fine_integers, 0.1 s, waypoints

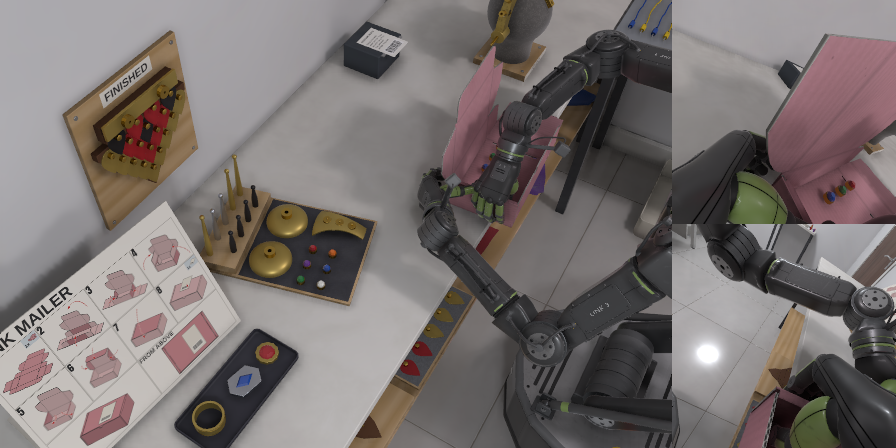R 389 99 25, -13 1 -99, 7 100 0, 8, tips 16 28 124, 21 50 125, 4 51 126, -12 56 121, -28 55 109. L 510 79 49, -26 -88 -39, -96 24 10, 80, tips 43 6 118, 21 -89 125, 4 -89 125, -13 -90 122, -27 -90 109. Base. Camera 147 1163 1262, 34 -54 -77, -85 -53 0
38947,9880,2455,-1004,-30135,-86,800,1590,2787,12371,2113,5039,12454,358,5135,12582,-1209,5575,12119,-2810,5514,10869,50957,7919,4854,13147,-15763,7492,7979,4316,581,11836,2078,-8876,12542,414,-8920,12517,-1286,-8967,12152,-2713,-9029,10881,0,0,0

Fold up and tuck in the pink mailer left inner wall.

39157,9643,2237,-1130,-30084,-47,451,1615,2970,12308,2098,4995,12399,439,4771,12448,-1208,5594,12127,-2737,5299,10795,50473,7943,2722,12950,-16141,7775,6369,-221,-123,11996,2073,-8895,12541,419,-8939,12519,-1292,-8985,12152,-2745,-9181,10871,-7,69,2
